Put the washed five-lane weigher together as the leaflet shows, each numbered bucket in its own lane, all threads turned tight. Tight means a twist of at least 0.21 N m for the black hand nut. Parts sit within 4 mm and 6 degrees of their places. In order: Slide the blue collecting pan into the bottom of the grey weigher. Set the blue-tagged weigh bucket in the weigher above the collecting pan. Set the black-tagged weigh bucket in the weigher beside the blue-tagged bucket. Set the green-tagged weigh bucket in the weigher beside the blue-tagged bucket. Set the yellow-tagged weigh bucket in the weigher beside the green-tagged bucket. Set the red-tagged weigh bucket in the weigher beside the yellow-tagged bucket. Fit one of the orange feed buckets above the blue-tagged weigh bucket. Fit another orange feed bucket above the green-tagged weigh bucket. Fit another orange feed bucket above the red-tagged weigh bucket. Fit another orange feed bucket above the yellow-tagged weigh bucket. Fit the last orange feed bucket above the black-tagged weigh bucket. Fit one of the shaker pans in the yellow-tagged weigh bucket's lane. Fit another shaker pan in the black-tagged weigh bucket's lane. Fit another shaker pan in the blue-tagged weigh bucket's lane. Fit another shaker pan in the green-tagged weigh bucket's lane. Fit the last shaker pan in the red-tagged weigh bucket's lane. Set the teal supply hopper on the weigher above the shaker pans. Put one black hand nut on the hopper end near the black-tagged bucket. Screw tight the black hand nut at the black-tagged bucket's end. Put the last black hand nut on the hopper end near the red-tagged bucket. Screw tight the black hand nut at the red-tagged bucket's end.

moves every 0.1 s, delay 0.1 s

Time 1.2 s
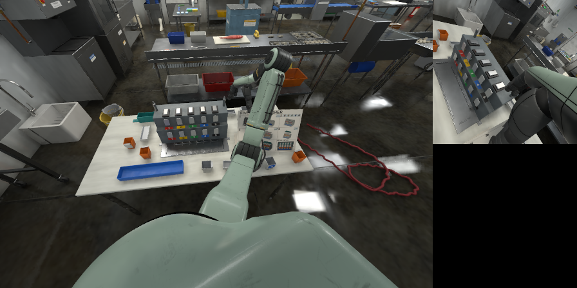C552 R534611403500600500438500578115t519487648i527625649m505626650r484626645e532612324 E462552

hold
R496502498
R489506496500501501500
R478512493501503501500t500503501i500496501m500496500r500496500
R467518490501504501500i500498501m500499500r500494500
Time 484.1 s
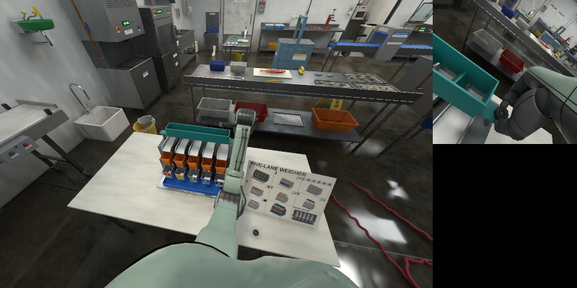C545 R534640402500600500519500598012t518533649i522575651m509554584r487551575e516639309 E467545

Rt501496500i499504500
Rt498497500i503503500
Rt491500500i509500500
R500500500t485505500i515495500
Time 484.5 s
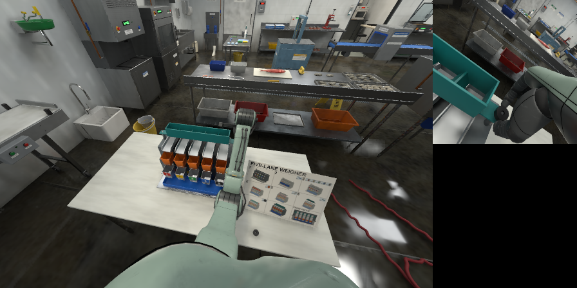C545 R534640402500600500519500598018t518529649i523579650m509554584r487551575e516640309 E467545

Rt484509500i515492500
Rt491510500i509491500
Rt500511499i500490498
Rt509513499i494487497
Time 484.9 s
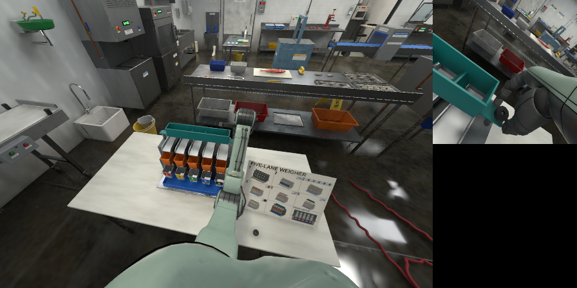C545 R534640402500600500519500598003t502540649i538569650m509554584r487551575e516640309 E467545

Rt511513499i492486496
Rt512507500i493490497
Rt512507499
Rt513507499i493491496
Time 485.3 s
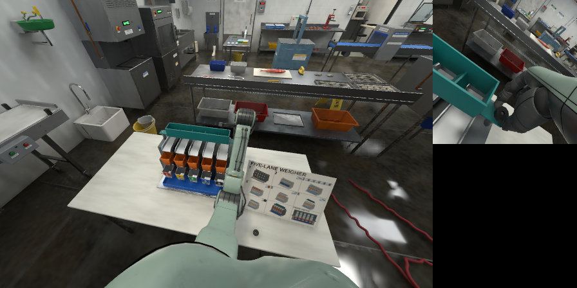C545 R534640402500600500519500598002t504541649i535569651m509554584r487551575e516640309 E467545

Rt514508498i493490495
Rt514509497i492490495
Rt514511497i493489495
Rt514512496i494488495
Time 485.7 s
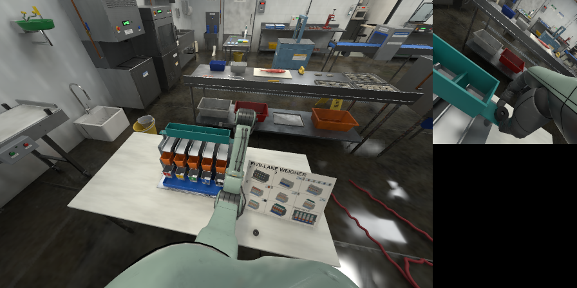C545 R534640402500600500519500598009t510535649i529573651m509554584r487551575e516640309 E467545

Rt513514496i496487495
hold
Rt503499500i497501500
Rt501496500i499504500
